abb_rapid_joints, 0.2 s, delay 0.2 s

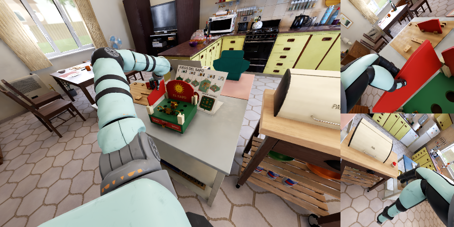R joints 144 65 -85 95 -112 112 -155, 445 -120 534, 0 0 -100, 100 0 0, 81, tips 13 -10 103, 18 89 104, 3 90 105. L joints 19 121 -45 80 109 -83 133, 285 762 230, 6 9 -99, 48 -87 -5, 3, tips 15 -31 104, 17 -47 105, 4 -46 105. Torso joints 238. Base. Head 64 36. Camera 101 81 574, 27 72 -63, 89 -44 -12
T_ROB_R: MoveAbsJ [144.1,65.1,-84.8,95.0,-112.0,111.8,-155.4], vmax, fine, tool0;
T_ROB_R: g_MoveTo 80.6;
T_ROB_R: Set_thumb [12.6,-10.4,103.3];
T_ROB_R: Set_index [17.8,89.0,104.3];
T_ROB_R: Set_middle [3.4,89.6,105.3];
T_ROB_L: MoveAbsJ [18.5,120.9,-45.0,80.2,109.1,-82.5,133.1], vmax, fine, tool0;
T_ROB_L: g_MoveTo 2.5;
T_ROB_L: Set_thumb [14.6,-31.4,104.3];
T_ROB_L: Set_index [17.5,-46.9,105.3];
T_ROB_L: Set_middle [3.7,-46.3,105.0];
Set_torso [238.3];
Set_base [0.0,0.0,0.0];
Set_head [64.0,36.2];

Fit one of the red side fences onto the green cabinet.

T_ROB_R: MoveAbsJ [144.2,65.3,-84.7,95.2,-111.9,111.9,-155.4], vmax, fine, tool0;
T_ROB_R: Set_thumb [12.6,-10.3,103.3];
T_ROB_L: MoveAbsJ [18.3,117.6,-43.3,77.9,108.7,-86.1,132.5], vmax, fine, tool0;
T_ROB_L: g_MoveTo 0.0;
T_ROB_L: Set_thumb [13.4,-47.4,98.3];
T_ROB_L: Set_index [16.8,-36.1,101.0];
T_ROB_L: Set_middle [4.1,-41.5,102.9];
Set_base [0.0,-0.1,0.0];
Set_head [63.9,36.2];
